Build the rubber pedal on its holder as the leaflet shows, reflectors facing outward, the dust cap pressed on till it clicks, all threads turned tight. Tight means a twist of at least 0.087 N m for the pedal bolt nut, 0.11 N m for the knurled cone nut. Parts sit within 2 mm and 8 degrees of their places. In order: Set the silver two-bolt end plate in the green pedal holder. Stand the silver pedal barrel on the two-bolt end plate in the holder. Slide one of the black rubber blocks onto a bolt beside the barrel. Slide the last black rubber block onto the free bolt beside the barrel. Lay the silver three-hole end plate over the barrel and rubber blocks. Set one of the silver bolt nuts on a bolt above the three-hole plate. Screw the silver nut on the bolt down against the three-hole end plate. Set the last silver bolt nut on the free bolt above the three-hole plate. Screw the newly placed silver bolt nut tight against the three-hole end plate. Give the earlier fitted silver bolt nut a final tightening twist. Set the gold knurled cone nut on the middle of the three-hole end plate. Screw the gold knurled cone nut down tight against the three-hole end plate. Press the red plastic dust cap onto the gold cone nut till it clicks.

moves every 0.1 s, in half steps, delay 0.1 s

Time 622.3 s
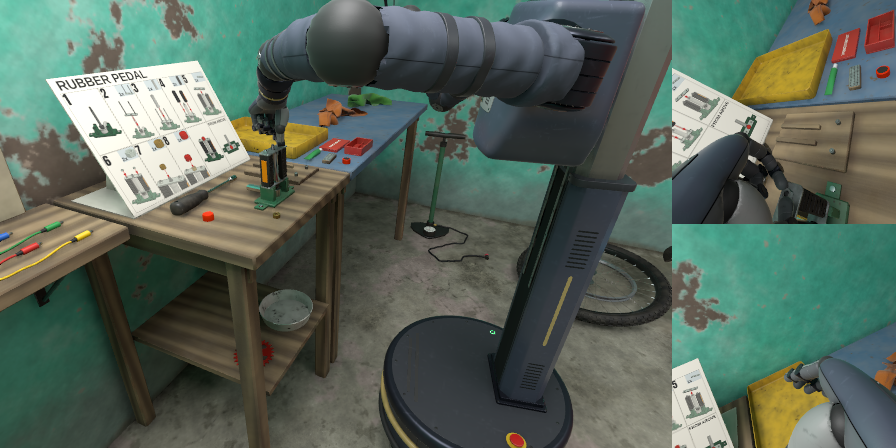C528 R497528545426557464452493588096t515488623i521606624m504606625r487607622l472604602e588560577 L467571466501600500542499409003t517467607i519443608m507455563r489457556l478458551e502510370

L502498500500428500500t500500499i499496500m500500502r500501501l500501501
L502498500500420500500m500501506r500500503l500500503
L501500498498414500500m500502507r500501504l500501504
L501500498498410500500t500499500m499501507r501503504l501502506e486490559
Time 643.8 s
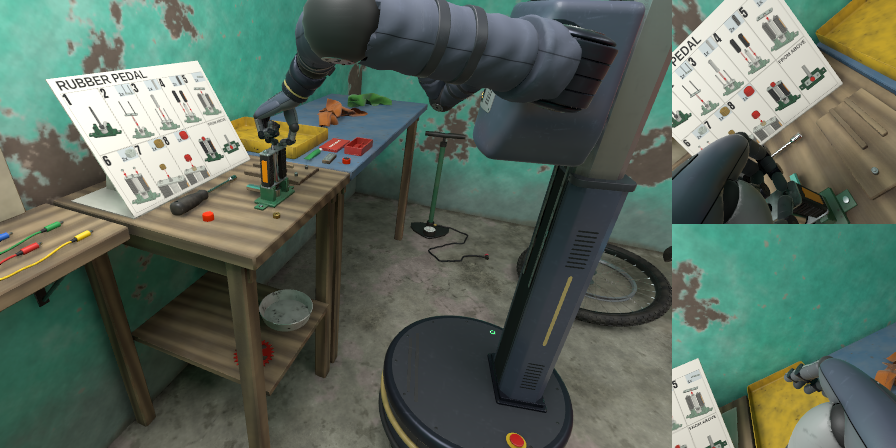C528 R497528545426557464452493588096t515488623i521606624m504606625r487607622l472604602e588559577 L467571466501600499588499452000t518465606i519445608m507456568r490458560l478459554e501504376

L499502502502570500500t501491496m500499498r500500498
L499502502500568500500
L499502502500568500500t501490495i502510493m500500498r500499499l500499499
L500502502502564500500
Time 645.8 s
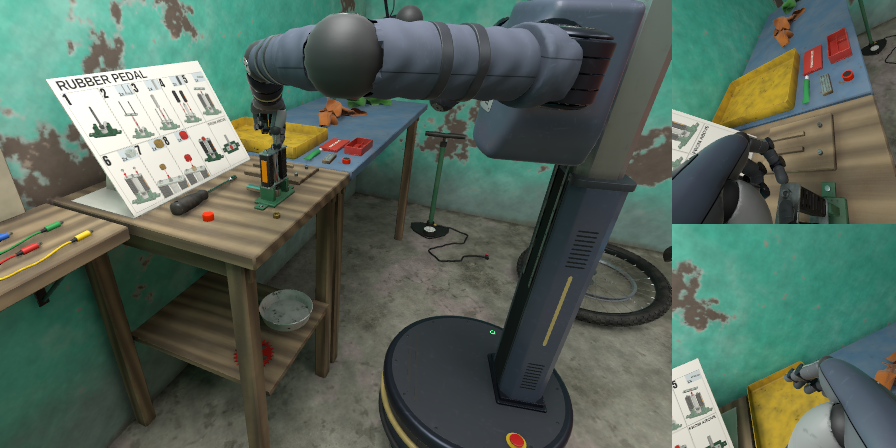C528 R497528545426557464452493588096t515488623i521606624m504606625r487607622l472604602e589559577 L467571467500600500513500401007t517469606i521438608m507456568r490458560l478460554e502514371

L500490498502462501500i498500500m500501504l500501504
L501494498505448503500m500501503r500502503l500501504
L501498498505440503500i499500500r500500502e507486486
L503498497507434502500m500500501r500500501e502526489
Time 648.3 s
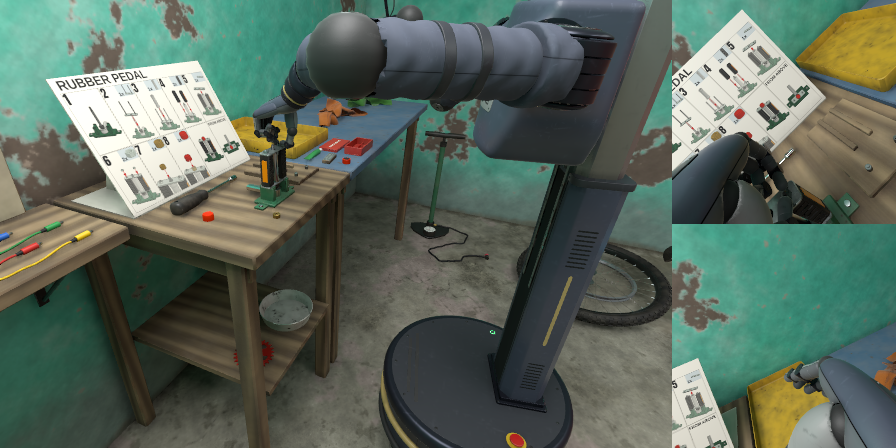C528 R497528545426557464452493588096t515488623i521606624m504606625r487607622l472604602e589559577 L467571466493600505582509443001t517467606i519445608m506457574r490460566l478461560e502514370

Lm500500497r500500497l501500497
Lt500497499i500502499
L500504500500502500500i500503499m500500497r500500497l501500497
L500506500m500500497r500499497l500499498
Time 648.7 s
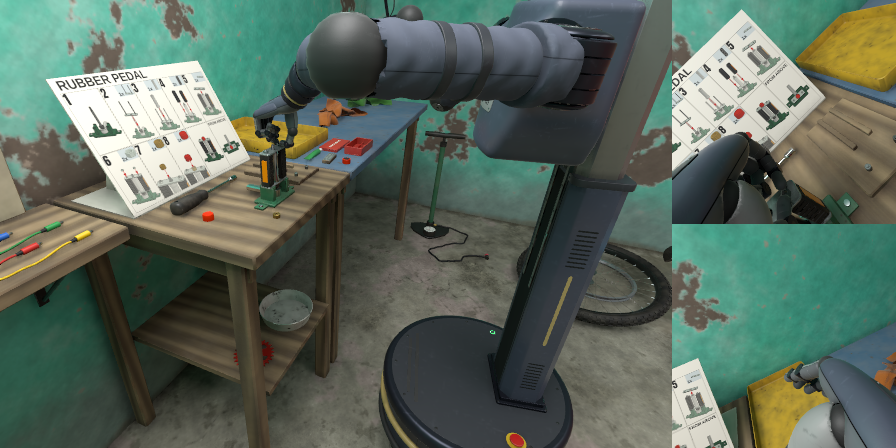C528 R497528545426557464452493588096t515488623i521606624m504606625r487607622l472604602e589559577 L467571466493600505581509443000t517465605i519444607m506456571r490460563l479461556e502514370

L498506500500504500500t501497499m500500497
L498506500i501504499m500500497r500499498l500499498
L500506500500502500500
Lt500496499i501505498m500500497r500499497l500499498
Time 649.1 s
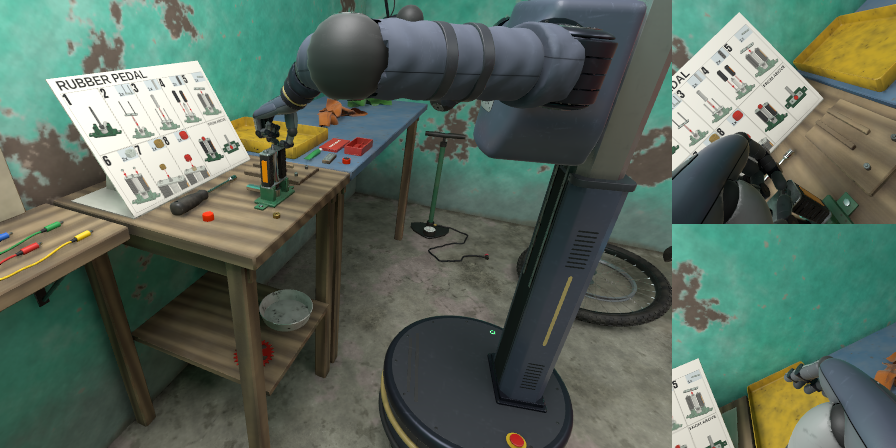C528 R497528545426557464452493588096t515488623i521606624m504606625r487607622l472604602e589559577 L467571466493600506580509441000t518465605i519444607m506456567r490459560l478460554e502514369

hold
hold
Lt501493498i501507497m500499499l500500499
L498506500498502500500i501508496m500499500l501500500
L498506500498508499500t501492497i502509496m500500501r500500501
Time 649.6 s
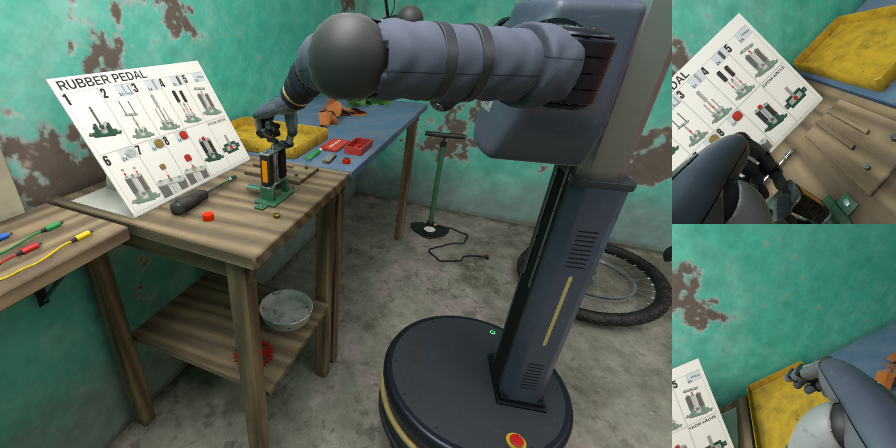C528 R497528545426557464452493588096t515488623i521606624m504606625r487607622l472604602e589559577 L467571466493600505580509441000t517465605i519444607m506456565r490458558l478459552e502514369

L498508500500518498500t501491496i502509495
L500508500500534500500t501490496i502510495
L500508500500548500500
L500508502500556498500t501489495i501511494
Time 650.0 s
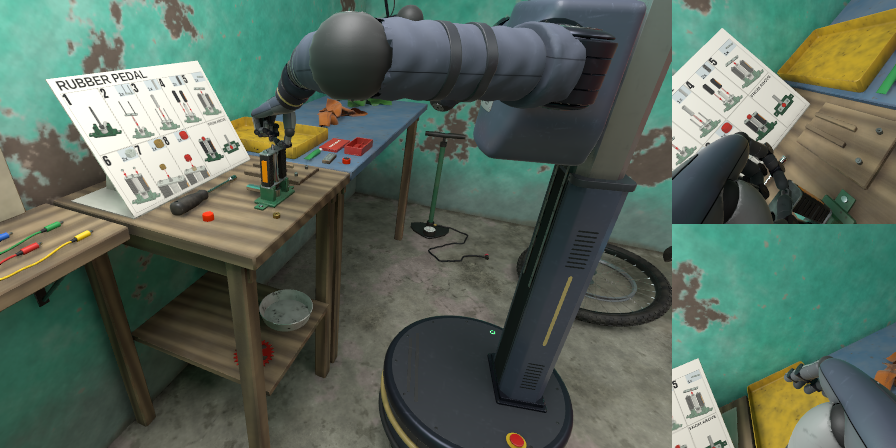C528 R497528545426557464452493588096t515488623i521606624m504606625r487607622l472604602e589559577 L467571466494600506567509426000t518465605i521444608m507456566r490458558l479459553e503514368

L500508502500560500500
L499506502500556500500
L499506502500548500500t502487494i502512493m500499499r500500499
L500506502502530500500i502513492l500500499
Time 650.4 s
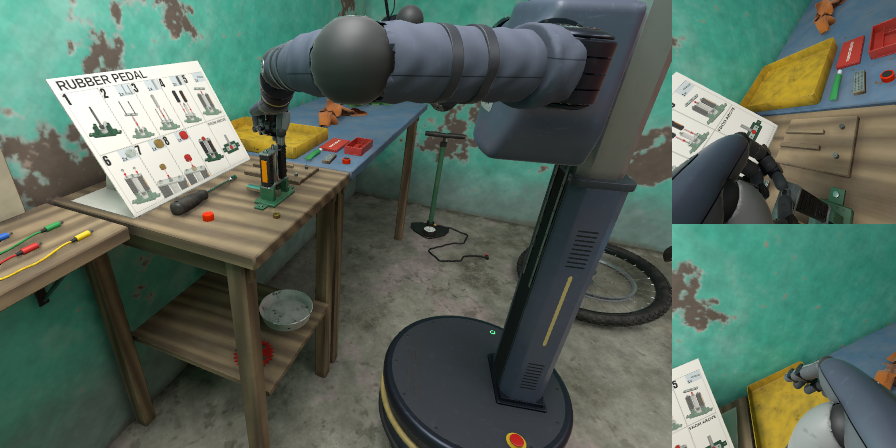C528 R497528545426557464452493588096t515488623i521606624m504606625r487607622l472604602e589559577 L467571467497600507532508405000t518465606i519444608m507456566r490458558l479459553e503514366

L500508502502512500500t501486492i503513491
hold
Lt500485492i502515490m500500499r500499499
hold
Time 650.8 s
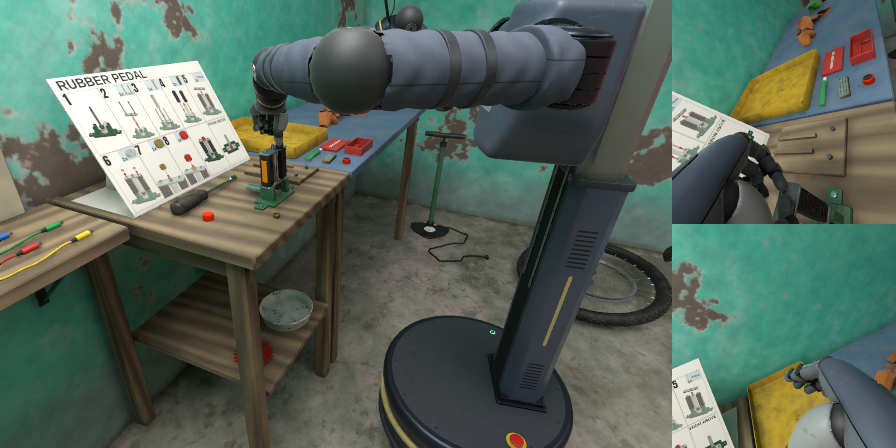C528 R497528545426557464452493588096t515488623i521606624m504606625r487607622l472604602e589559577 L467571467498600509523509403000t518465606i519444608m507455565r490458558l479459552e503517367

L500508500500508500500
L500508502498518500500
L500508502498524499500
L500508502500526498500
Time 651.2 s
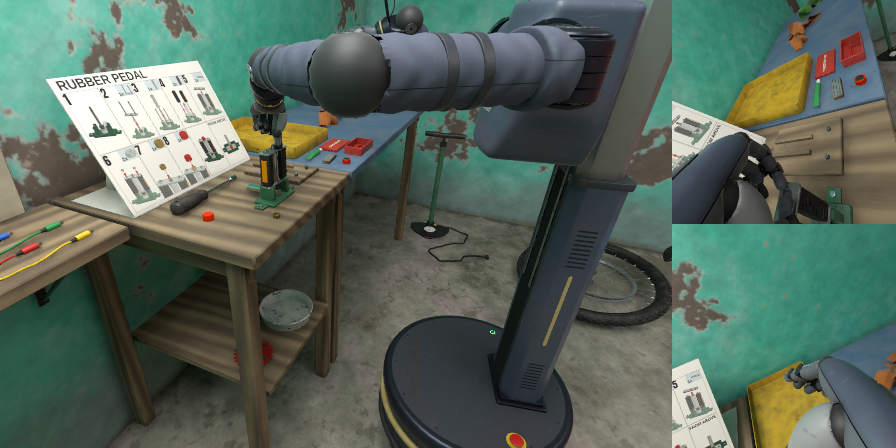C528 R497528545426557464452493588096t515488623i521606624m504606625r487607622l472604602e589559577 L467571467498600508515508401000t519465606i519444608m507455564r490457557l478459552e503518367

L500508502500524500500
L500508502500520500500
L500508502500514500500m500500499r499499499l500499499
hold
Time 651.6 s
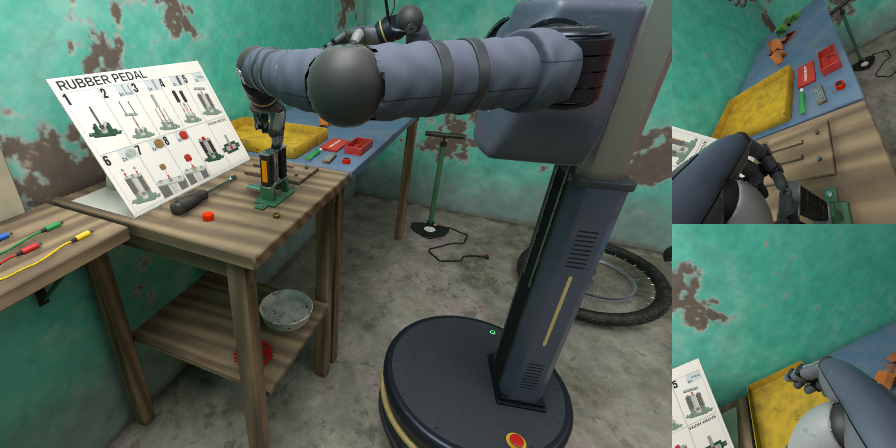C528 R497528545426557464452493588096t515488623i521606624m504606625r487607622l472604602e589559577 L467571467500600509499509400001t519465606i519444608m507455564r490457557l478459552e502521370

hold
Lt499487494i502513492
Lt500495498i501505497
Lt500501500i500499500
Lt500502500i500498500
Lt500504501i500496500
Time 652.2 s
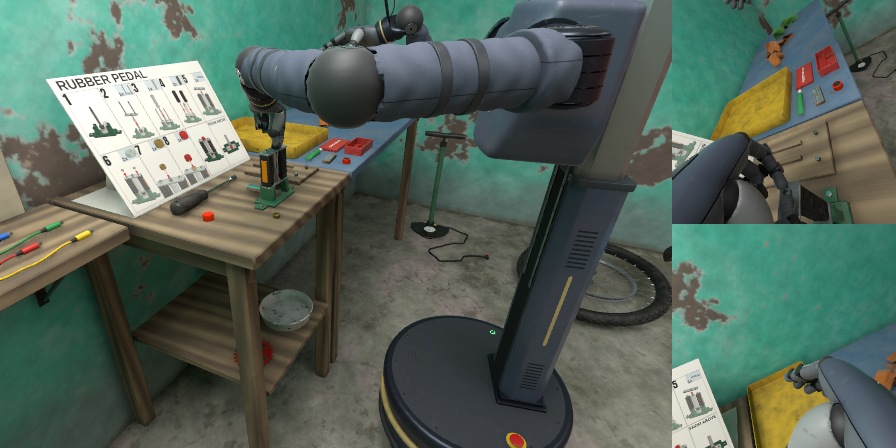C528 R497528545426557464452493588096t515488623i521606624m504606625r487607622l472604602e589559577 L467571467499600509498509400001t520466606i519444608m507455563r489457556l478458551e502522370

L500506500t500504501
hold
Lt500504501
L500506498500498498500t500504502
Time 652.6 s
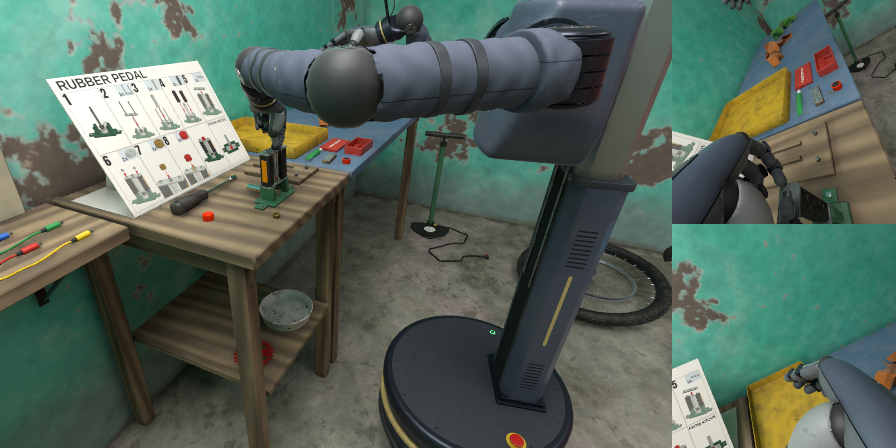C528 R497528545426557464452493588096t515488623i521606624m504606625r487607622l472604602e589559577 L467572467500600508498508400005t520468604i519440608m507455563r489457556l478458551e502522370

L500500498500486498500e503484489
L499494496500470500500
L499494496500456500500e509452477
L501494498500446500500i499498500m500500501r500501501l500501501
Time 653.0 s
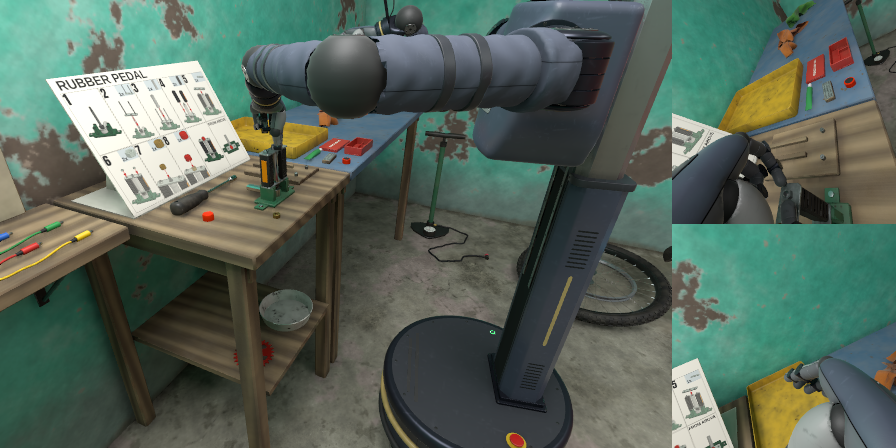C528 R497528545426557464452493588096t515488623i521606624m504606625r487607622l472604602e588560578 L467571467499600508514508401008t520471606i519440608m507455563r489457556l478458551e503519369

L504494499500442500500t499498500m500501504r500502503l501502502
L504496499500440500500t499497500m500500506r500500504l500501502e504482493
L502496500500438500500t498497500m500500506r500500504l501501505e498524500
L500498498500436500500m500500506r500501503l501501505e494540508
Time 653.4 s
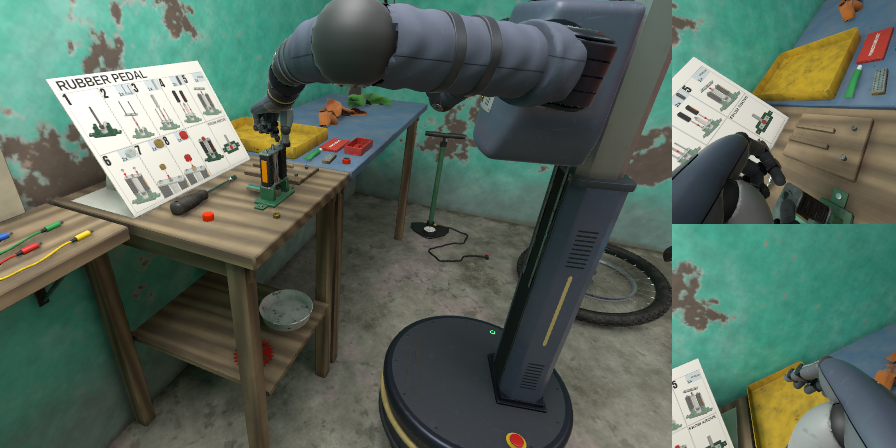C528 R497528545426557464452493588096t515488623i521606624m504606625r487607622l472604602e588560577 L468570466496600506555507417007t519469606i518438608m507456568r490458560l478459553e504510367

L497496497500426502500m500501505r500501502l500500503
L500496498500416502500r500500502l500500502
L500496502500428502500r500500502l500500502
L500498502500448500500i499500500r500500502e488498542
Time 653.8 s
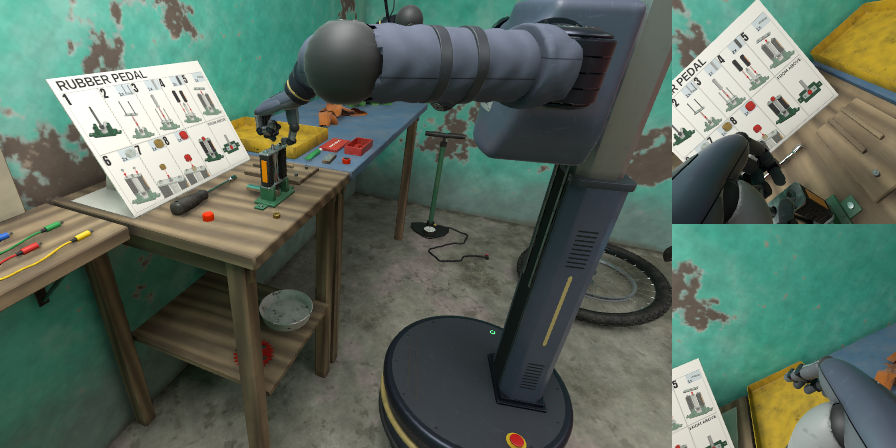C528 R497528545426557464452493588096t515488623i521606624m504606625r487607622l472604602e589559577 L467569466492600504591509459005t518468606i518438608m507457574r490458563l478460558e502515372

L500500498500472500500
L500500498498490500500r500501501l501501501
hold
Lr500501501
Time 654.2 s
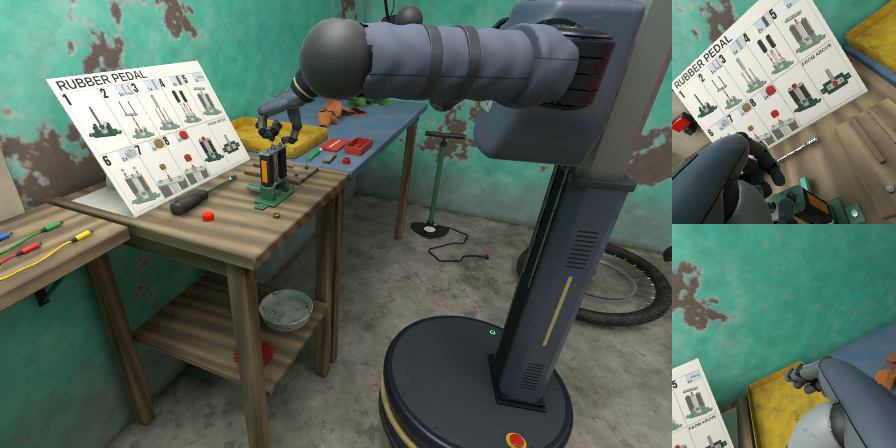C528 R497528545426557464452493588096t515488623i521606624m504606625r487607622l472604602e588559577 L467569466491600502597509476005t517468606i518438608m507457574r490459565l479461560e500515377

hold
L500508500r500500501
L500516500
L500514500
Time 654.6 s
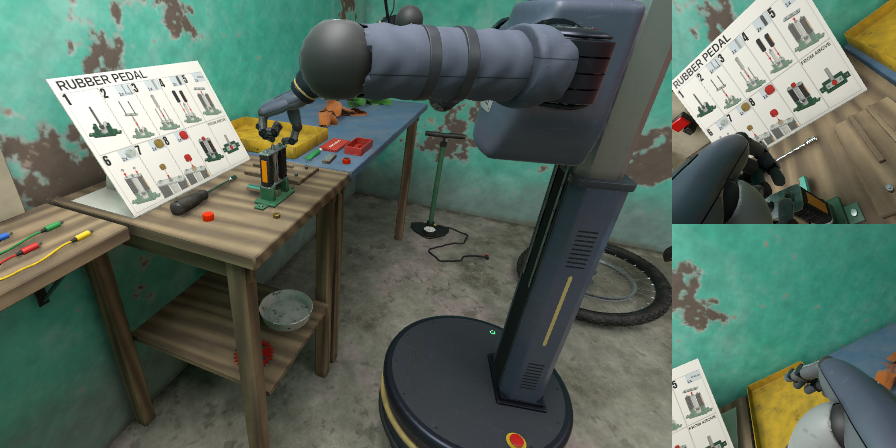C528 R497528545426557464452493588096t515488623i521606624m504606625r487607622l472604602e588559577 L467570466491600502597509476005t517468606i518438608m507457574r490460566l479461560e500515378

hold
hold
Lt500496500i500505500
hold
Li500505500
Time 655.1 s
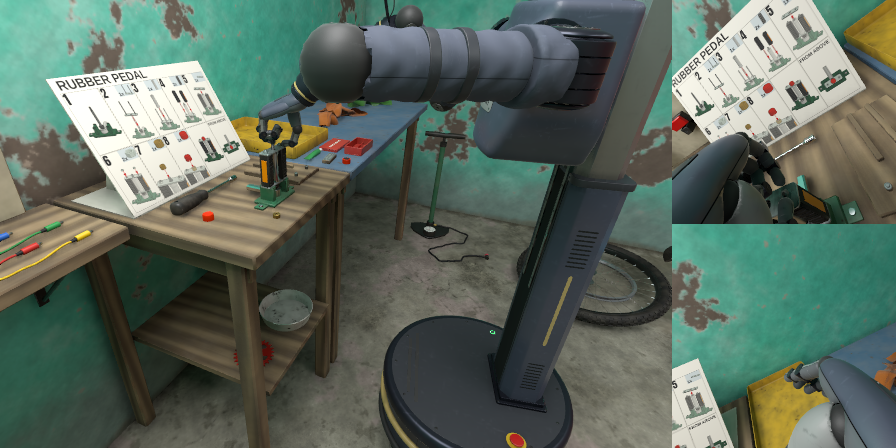C528 R497528545426557464452493588096t515488623i521606624m504606625r487607622l472604602e589559577 L467571466491600502597509476004t517467606i518439608m507457574r490459566l479461560e500516378

Lt500503500i501505500
Li500503500
Lt500500499i500501499
Lt500496499i500501498m500500498r500500498l500499498
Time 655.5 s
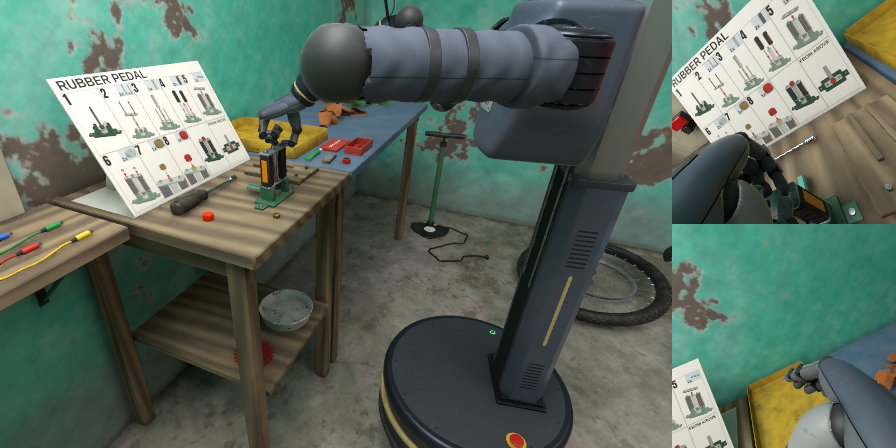C528 R497528545426557464452493588096t515488623i521606624m504606625r487607622l472604602e589559577 L467571466491600502597509476001t517467606i519445608m507457574r490459566l479461560e500516378

Lm500500497r500500497l501500497
L500502500500502500500t501496499i501503499m500500497r500500497l501500497
L500504500m500500497r500500497l500500497
L500506500500504500500m500500497r500500497
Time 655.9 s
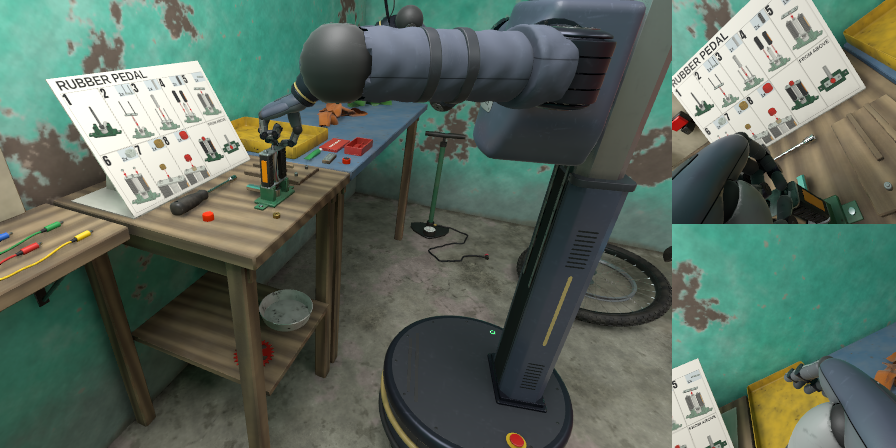C528 R497528545426557464452493588096t515488623i521606624m504606625r487607622l472604602e588559577 L467571466491600502597509476000t518465605i519444607m507457571r490460563l479461557e500516378

L500506500500506500500t500496499i500504498m500500497l500499498
Lt500495499i500505498m500500497r500499497l501499498
L500506500500502498500
Li501506497m500500497r500499498l500499498
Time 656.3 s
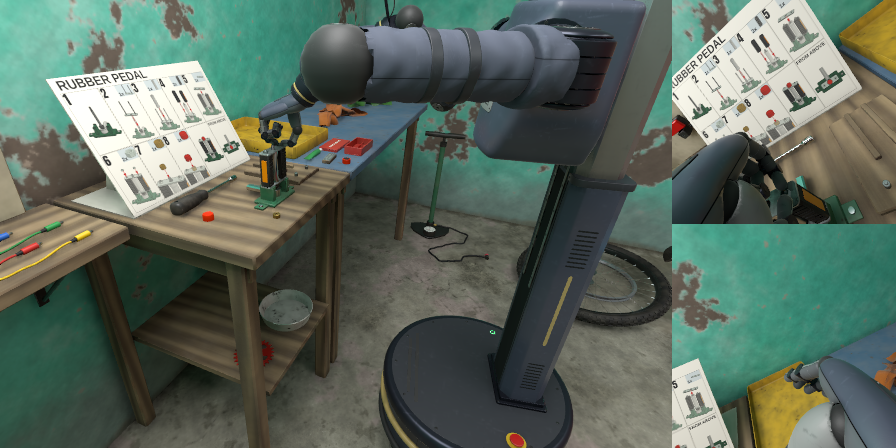C528 R497528545426557464452493588096t515488623i521606624m504606625r487607622l472604602e589559577 L467571466491600502596509473000t518465605i519444608m507456567r490459560l479460554e500517377

hold
Lm500499498r500499498l500499498
Lt501492497i502508496
Lt501492496i502509495m500499500r500499500l501500500
L498506500500502500500t501490496i502510495m500500501r500500501l500500501
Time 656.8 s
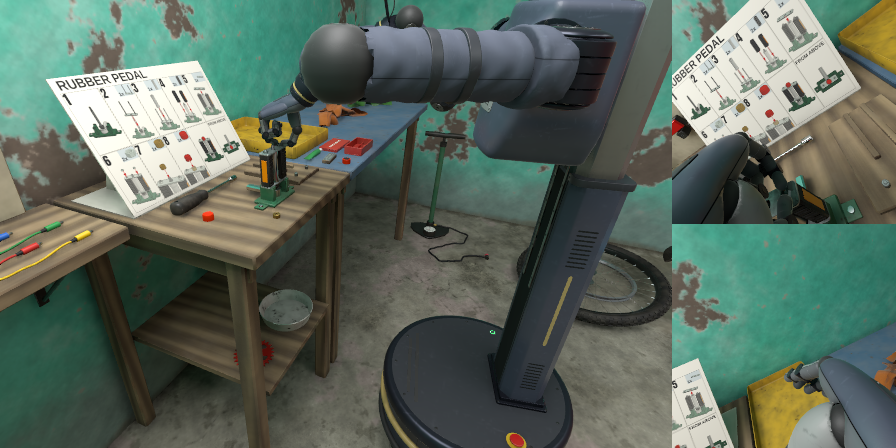C528 R497528545426557464452493588096t515488623i521606624m504606625r487607622l472604602e589559577 L467571466492600502596508473000t518465605i519444608m507456564r490458557l478459551e500516377

L498506500500508500500
L500506500500518500500t501489495i501511494m500500501
L499506502500530500500e507498478
L499506502500540500500t500488494i500512493
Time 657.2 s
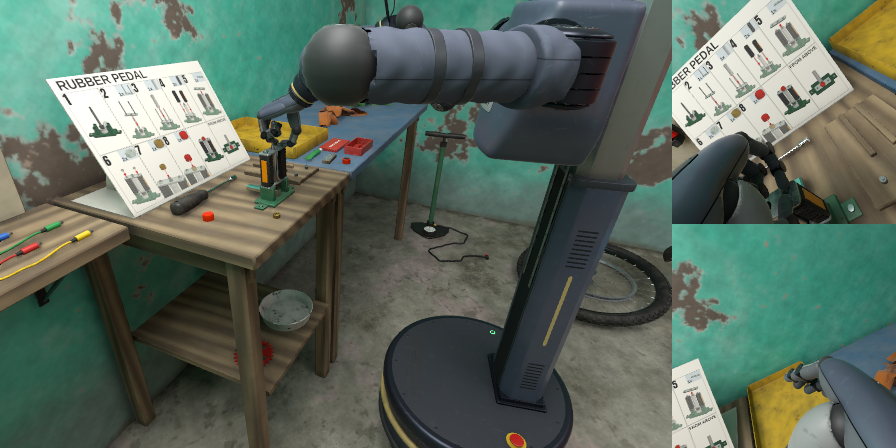C528 R497528545426557464452493588096t515488623i521606624m504606625r487607622l472604602e588559577 L467571466492600503593509464000t519465606i521444608m507455565r490458558l478459552e500517375

L499506502500546500500
L498508500500546500500t501486493i501513491m500500499
L498508500500542500500
L498508500500530500500t501485492i503515490r500499499l500500499e505496486
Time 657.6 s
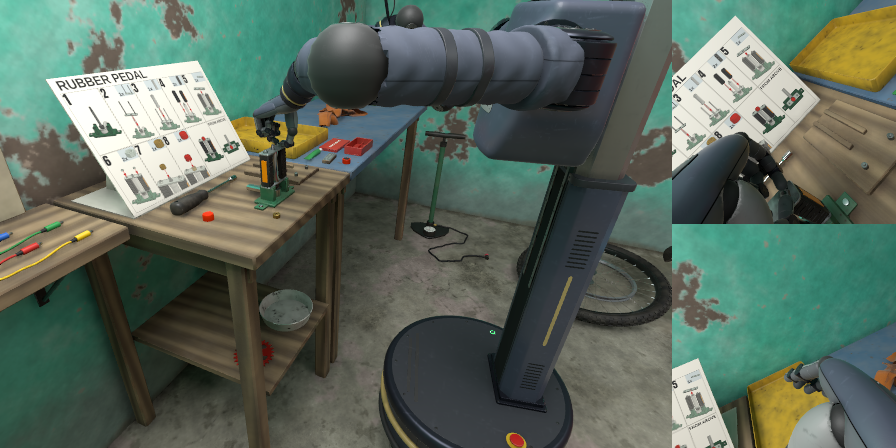C528 R497528545426557464452493588096t515488623i521606624m504606625r487607622l472604602e588559578 L467571466493600506574509433001t519465606i518444608m507455564r490458558l478459552e503516368

Re499504496 L498508500500516500500e503494495
hold
hold
Lt499484491i503516489m500500499r499500499
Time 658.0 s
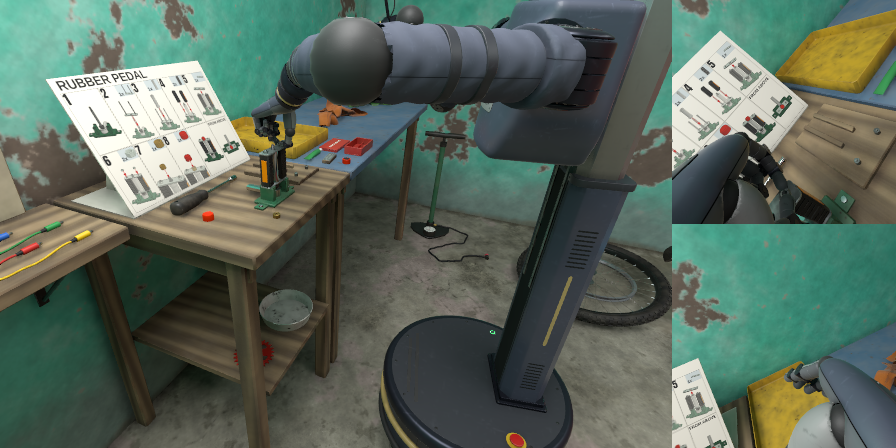C528 R497528545426557464452493588096t515488623i521606624m504606625r487607622l472604602e588560577 L467571466494600506569509428001t520465606i519444608m507455564r490457557l478459552e503515367

Lt499491496i501509495r500500499
Lt500499500i500501500m500500501r501500500
Lt500501500i500499500m500500501r500500501
Lt500503500i500497500
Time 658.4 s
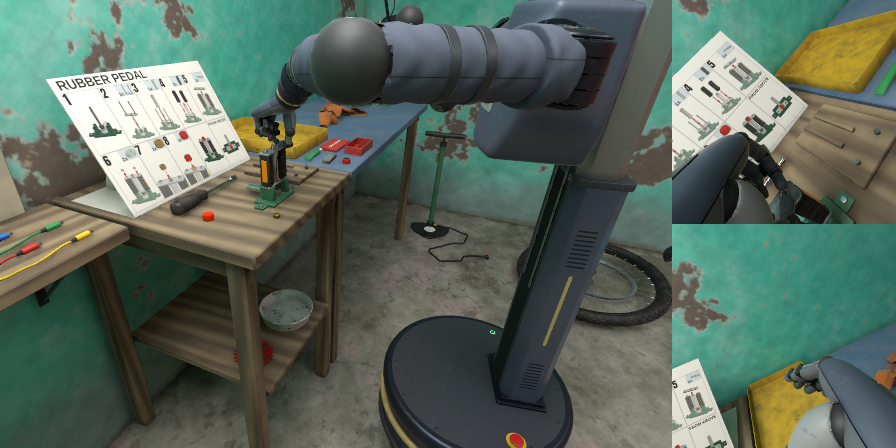C528 R497528545426557464452493588096t515488623i521606624m504606625r487607622l472604602e588560577 L467571466494600506569509428001t520466606i518444608m507455564r491457557l478459551e503515367

Lt500504500i500496500
Lt500504501
Lt501504502i500497501
Li500497501
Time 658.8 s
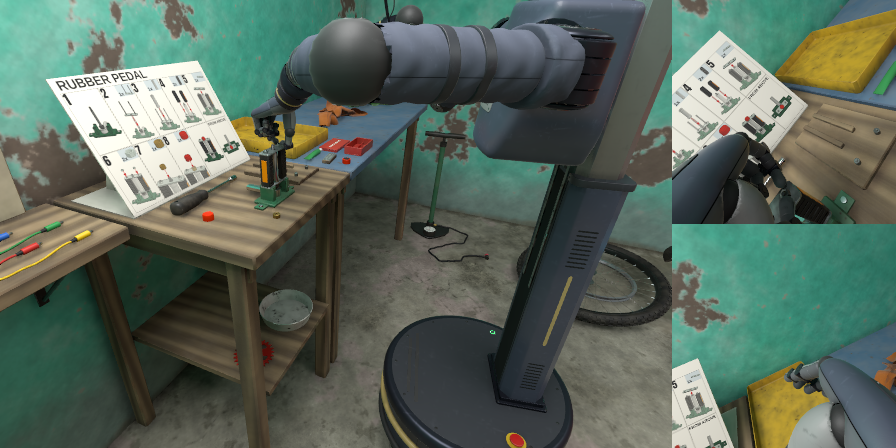C528 R497528545426557464452493588096t515488623i521606624m504606625r487607622l472604602e588560577 L467572467494600506569509428004t520468604i519441608m507455564r490457557l478459551e503515367

L500498498t500504502
L500484500t500504502i499498501
L496472491500492500500t500504501
L489472472500474500500t499498500m500501504r500501502l500500501
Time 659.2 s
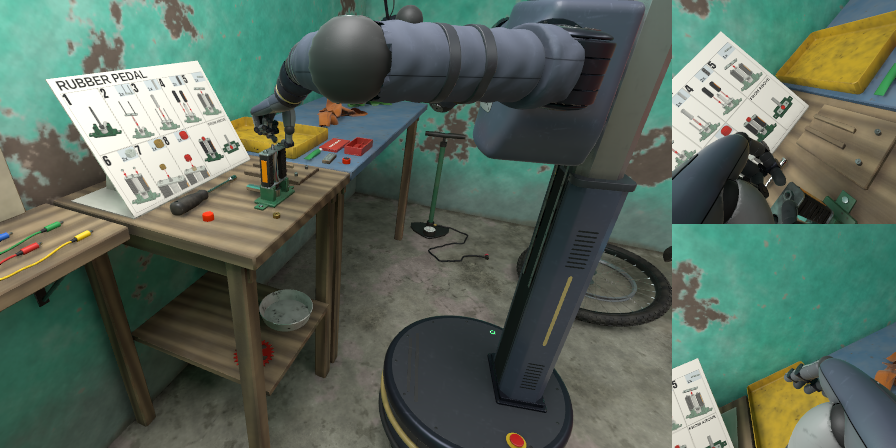C528 R497528545426557464452493588096t515488623i521606624m504606625r487607622l472604602e588560577 L467569466494600506570508429009t520471606i518438609m507455564r490457557l478459551e503514367

L483484455500458500500t498496500i500500499m500500506r500502504l501503503
L479494447500450500500m500501507r500500504l501502505
L480504451500454500500m499500505r500500504l500501503
L488516466500468500500m499500503l500500502e501502498
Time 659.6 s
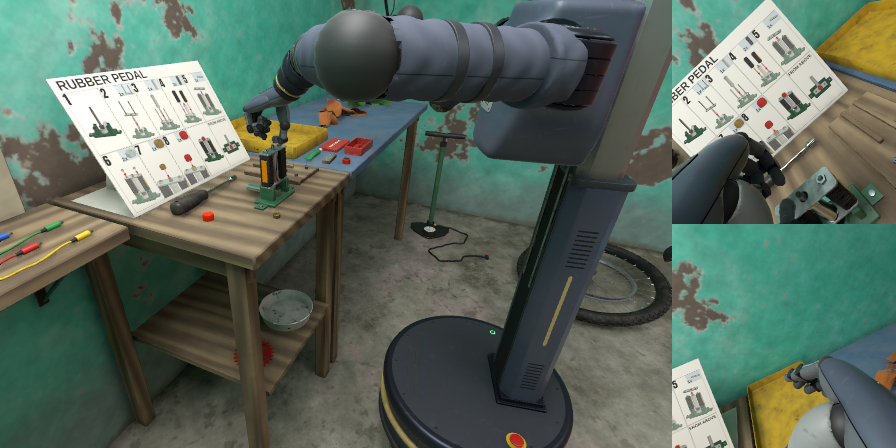C528 R497528545426557464452493588096t515488623i521606624m504606625r487607622l472604602e588560577 L463566456493600504588509454006t518468606i518438608m507457571r490458561l479461556e505513364

L493518481500482500500t499500500m500500502r500500502l500500502
Lr500500502l501501502
Lm500500501l501500502
L500500500r500501501
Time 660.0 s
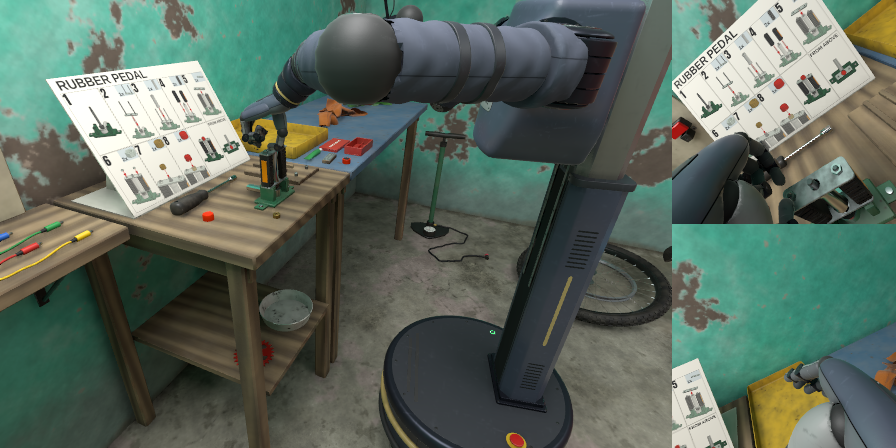C528 R497528545426557464452493588096t515488623i521606624m504606625r487607622l472604602e588560577 L461569453492600503593509465006t517468606i518438608m506457574r490459565l479461558e505514363

Lr500501501
L500502500l500500501
L500508500498504500500
L500512500498508500500
L498512500500508500500
L498508500500506500500
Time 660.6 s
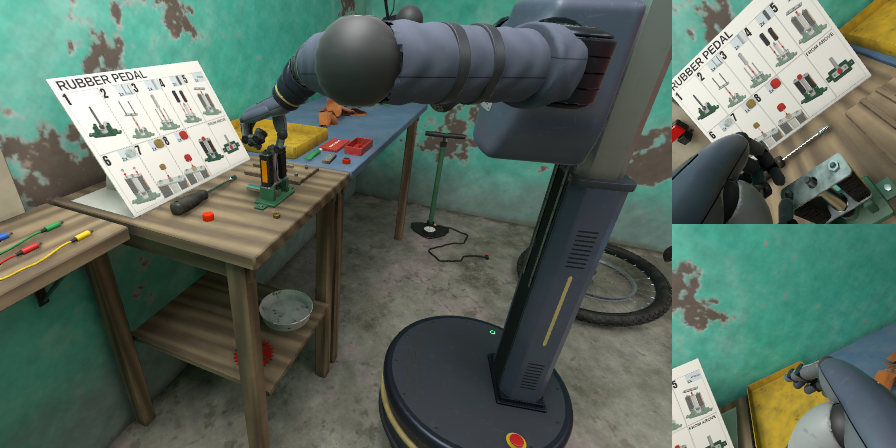C528 R497528545426557464452493588096t515488623i521606624m504606625r487607622l472604602e588560577 L461570453492600503592508462006t517468606i518438608m506457574r490459566l479461559e505514363

L500504500
hold
hold
Lt500496500i500505500
hold
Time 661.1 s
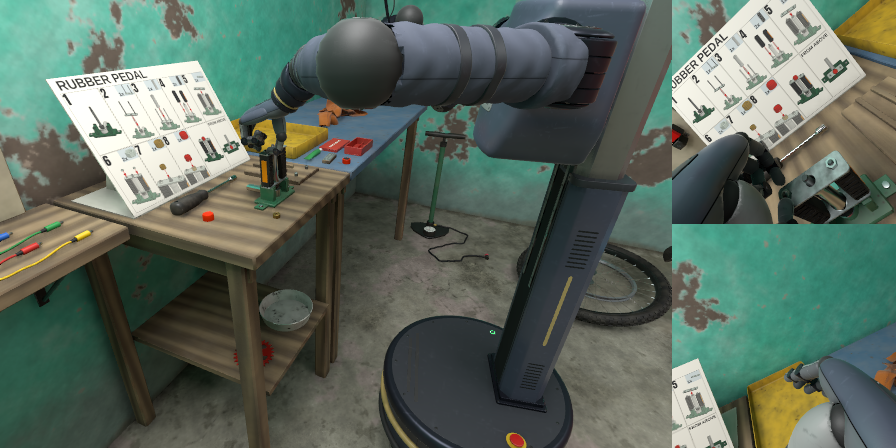C528 R497528545426557464452493588096t515488623i521606624m504606625r487607622l472604602e588560577 L461571453492600503591508459005t517468606i518438608m506457574r490459566l479461559e505515362

Li500505500
Lt501502501i501505500
Li501505500
Li500501499
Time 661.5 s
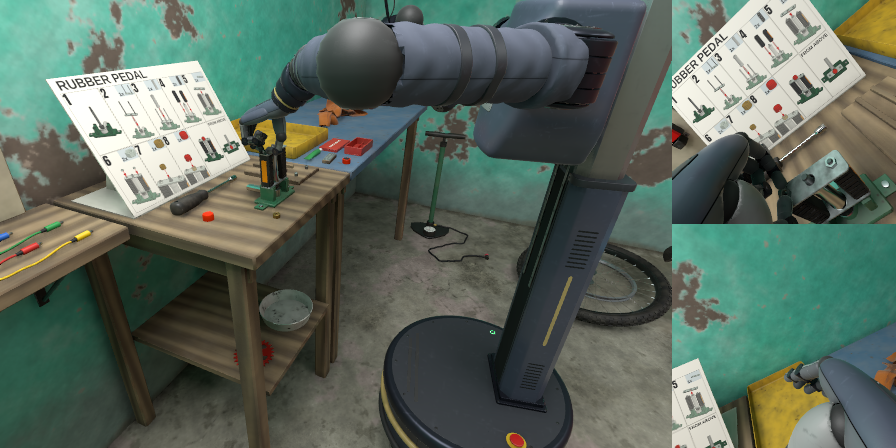C528 R497528545426557464452493588096t515488623i521606624m504606625r487607622l472604602e588560577 L461571453492600503591508459000t517465606i518443608m506457574r490459566l479461559e505515362

Lt500498499i500501498m500500499l500500499
L502504500t500496498i500502498m500500497r500500497l500499498
L502504500500502500500l501500497
L500506500t500497499m500500497r500500497l501500497
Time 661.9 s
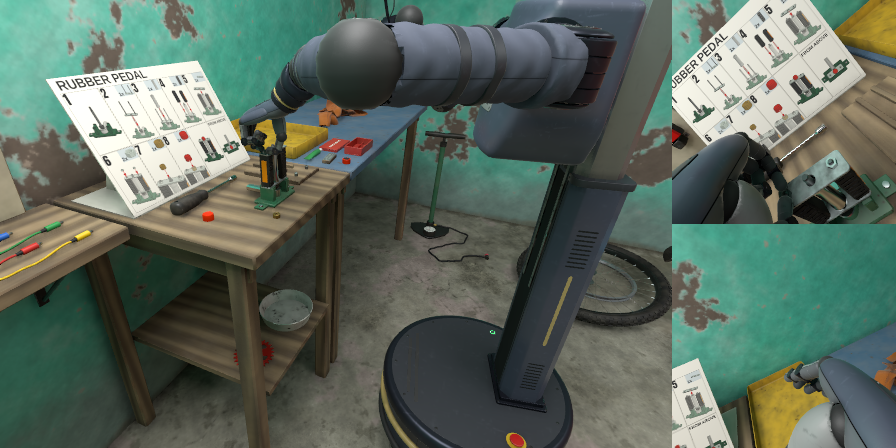C528 R497528545426557464452493588096t515488623i521606624m504606625r487607622l472604602e588560577 L461571453492600503591508459000t518466606i519445607m506457573r490459565l478461558e505515362

L500508500500504500500t500497499i500504499m500500497r500500497l500500498
L500508500500504500500t500496499i501505498m500500497r500500497l500499498
L498508500500504500500m500500497r500500497l500499498
Lt500495498i501506497m500500497r500499497l501499498
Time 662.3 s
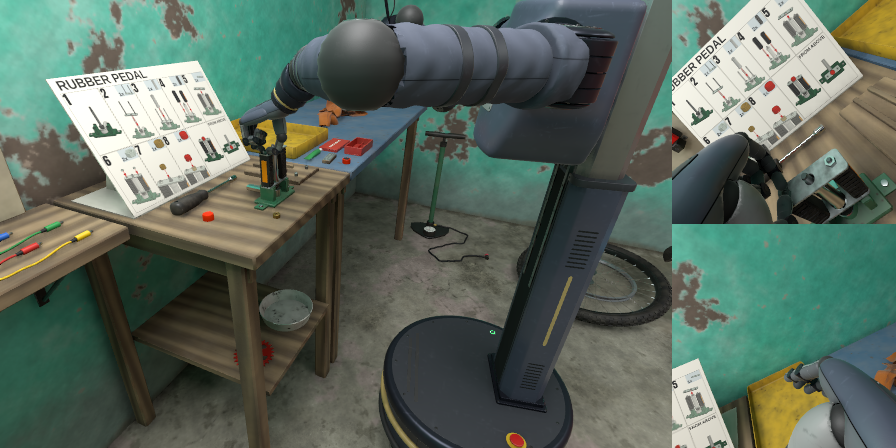C528 R497528545426557464452493588096t515488623i521606624m504606625r487607622l472604602e588560577 L461571453492600503590509457000t518465605i519444608m506456569r490460561l479461555e506515362

hold
Lm500500497r500499498l500499498
hold
Lt501492497i502508496m500499498r499499499
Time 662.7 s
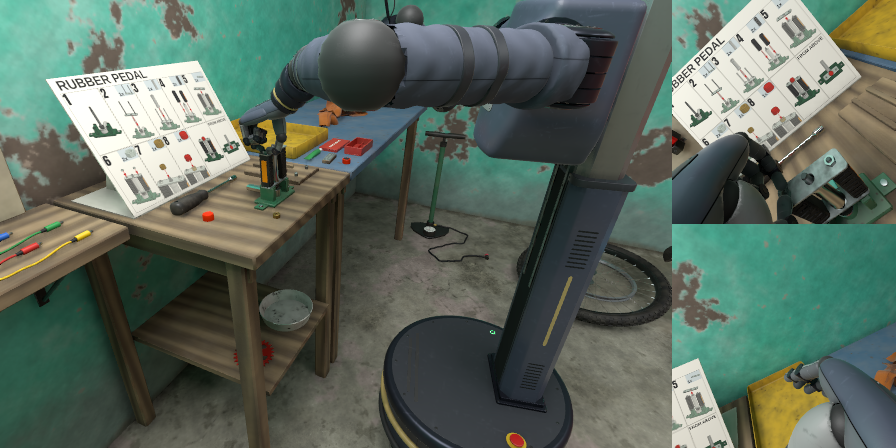C528 R497528545426557464452493588096t515488623i521606624m504606625r487607622l472604602e588560577 L461571453492600504589509456000t518465605i519444608m506456565r490458558l479459552e506515361

Lt501492496i502509495m500499500
L500508500500502498500t501491496m500500501r500500501l500500501
L500508500500508498500t501490496i501510495
L498508500500518500500t501490495i501510494m500500501
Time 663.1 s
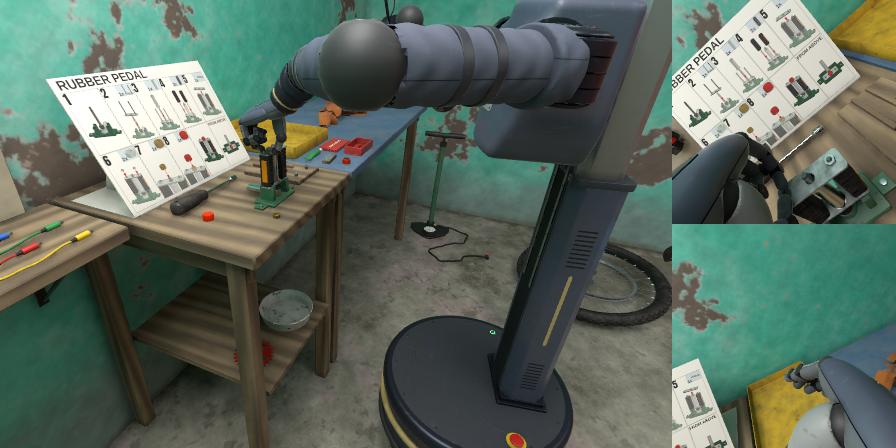C528 R497528545426557464452493588096t515488623i521606624m504606625r487607622l472604602e588560577 L461571452492600504589509455000t518465605i520444608m506456564r490458558l478459552e506515361

L499508502500530500500
L499508502498540500500t501488494i502511493
L499508502500546498500
L499508502500546498500i501513492m500500499r500499499e506494490
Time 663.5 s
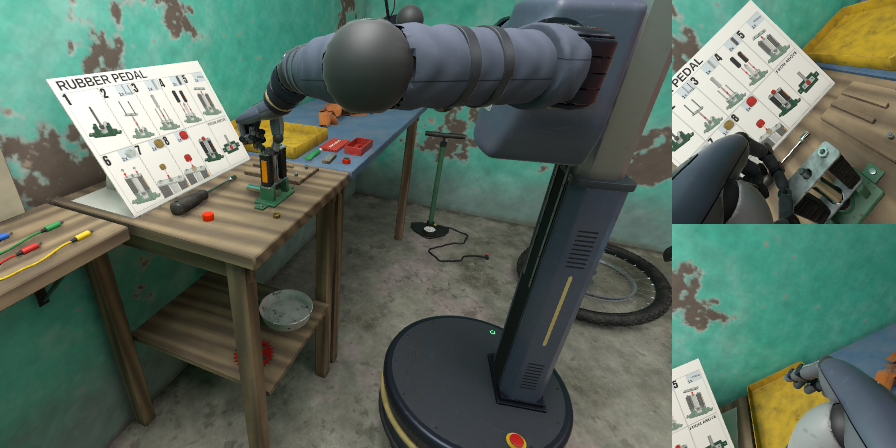C528 R497528544426557464452493588096t515488623i521606624m504606625r487607622l472604602e588560577 L461571453493600505575508435000t519465605i522444608m506456565r490458558l478459553e507515359

L498508500500540500500e504494493
L496506499500530502500t502486493i498514491l500500499
hold
Lt505484492i502516490m500499499r499500499
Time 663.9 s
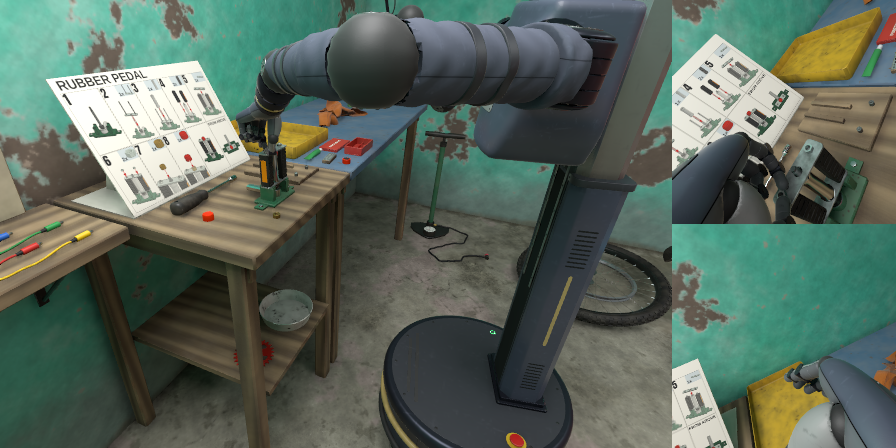C528 R498528545426557464453493588096t515488623i521606624m504606625r487607622l472604602e588560577 L462571454495600507556508417000t516465606i520444608m506456564r490457557l478459552e508514357

hold
hold
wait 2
Lt504487493i502513492l500499499
Lt502495497i501505497l500500499
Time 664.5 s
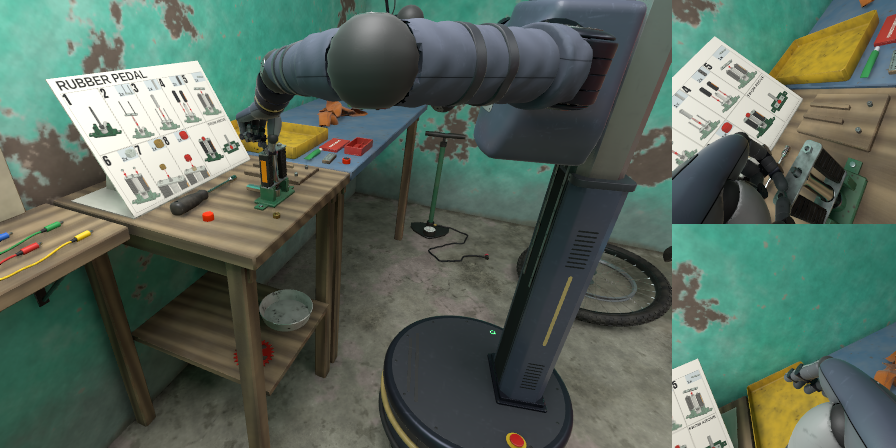C528 R498528545426557464452493588096t515488623i521606624m504606625r487607622l472604602e588560577 L462571454495600507555509417000t515465606i519445609m506455563r489458557l478458552e508514357

Lt500501500i500499500l500501500
Lt499502500i499498500l500501501
Lt499504500i499496500
Lt499505502i499495500
Lt499504502i499496501
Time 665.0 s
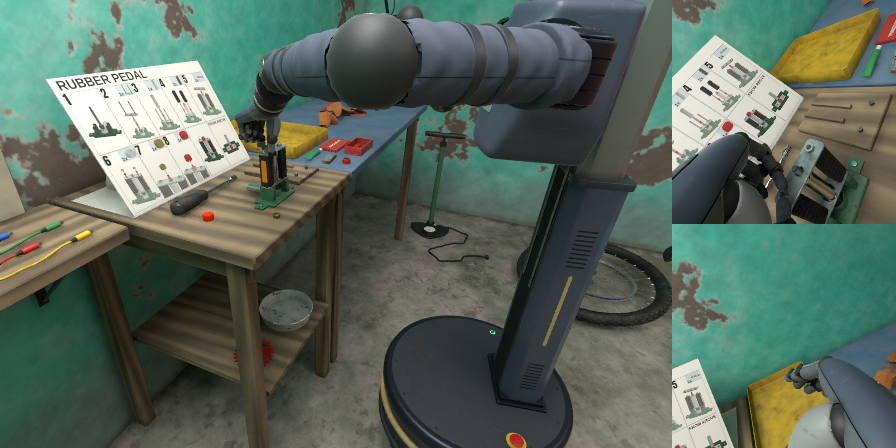C528 R497528545426557464452493588096t515488623i521606624m504606625r487607622l472604602e588560577 L461571453495600507556509417003t516467605i519443608m506455563r489457557l477459552e508514357

Lt499504501i499497501
Lt499505501i500498501
L500500498500488498500i500498501
L500494498500474498500t502502502i499497500m500502509r501502508l502502506
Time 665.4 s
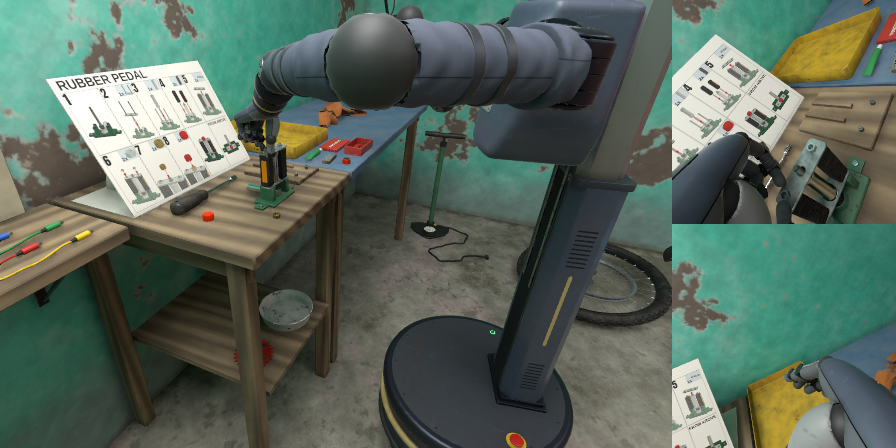C528 R497528545426557464452493588096t515488623i521606624m504606625r487607622l472604602e588560577 L461571453495600507556509417007t515470605i518440608m506455563r489457557l477459552e508514357

L501492498500454500500t502500501i499500499m500502511r501502509l502502508e497508505
L501490498500436502500t502496499i500504498m500501507r500501506l501501505e491518514
L500490500500438502500t501493497i501508496m500499498r500499498l500499499e487510524
L500492500500454502500t501498500i500499500m500499501r500500501l500500501e488496526
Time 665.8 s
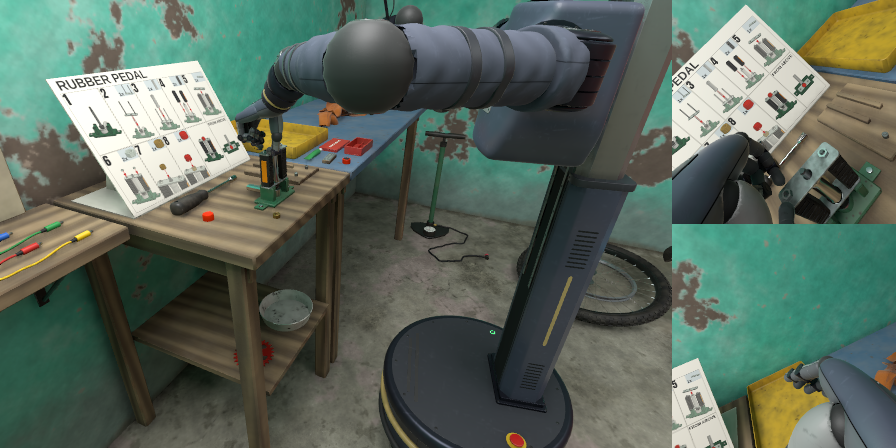C528 R497528545426557464452493588096t515488623i521606624m504606625r487607622l472604602e588560577 L461570452494600505580508440007t517470606i518439607m506457573r490460565l479461559e507515358

L500498500498476500500e492500516
L500498500498492500500m500500502r500500502
Lm500500501r500500501
hold
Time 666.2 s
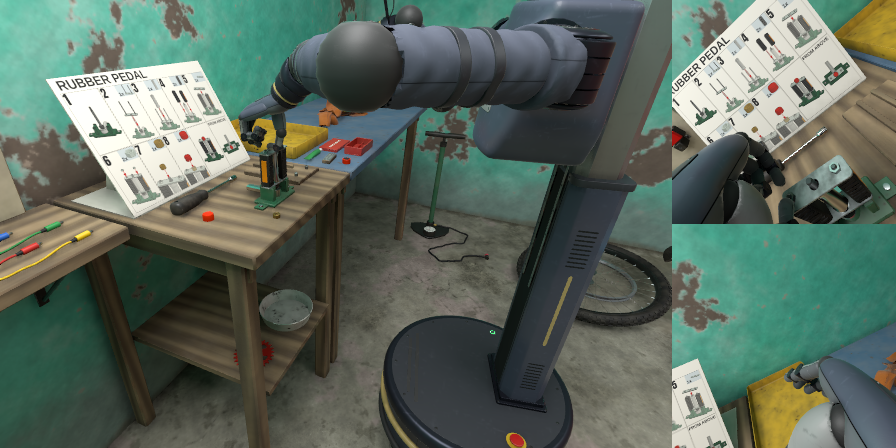C528 R497528545426557464452493588096t515488623i521606624m504606625r487607622l472604602e588560577 L461569453492600503591508459006t518468606i518438607m506456573r490459565l479461560e505515362

hold
L500508500
L500516500
L500512500
